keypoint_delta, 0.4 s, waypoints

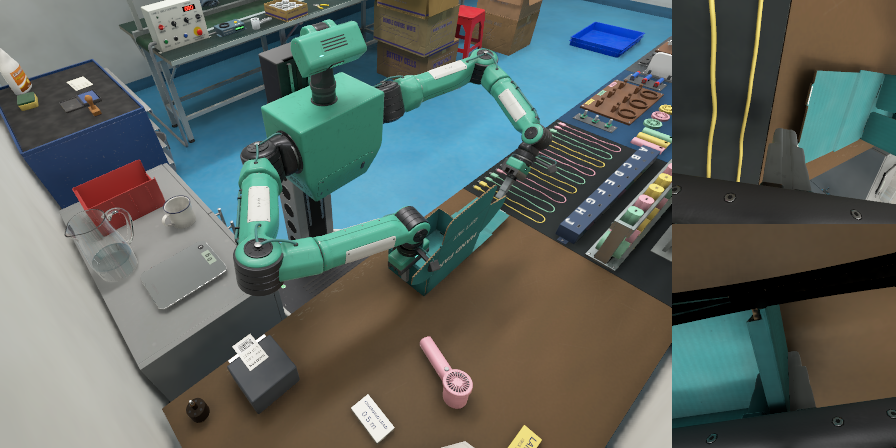R 156 896 661, 5 100 3, -75 6 -66, 9. L 498 889 966, -47 77 -43, -58 -64 -51, 0. Base. Camera 931, -4 72 69, 100 5 0

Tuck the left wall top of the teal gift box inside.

R493502494507499505513501511 L475515485500500500500500500 B500500500
